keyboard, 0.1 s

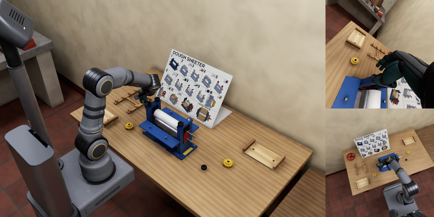R -123 1008 1264, 0 100 -1, -39 0 92, 29, tips 12 19 104, 18 60 105, 3 60 105. Base. Camera 2015, -2 64 77, 100 3 0

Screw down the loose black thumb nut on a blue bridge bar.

> d16 w5 q1
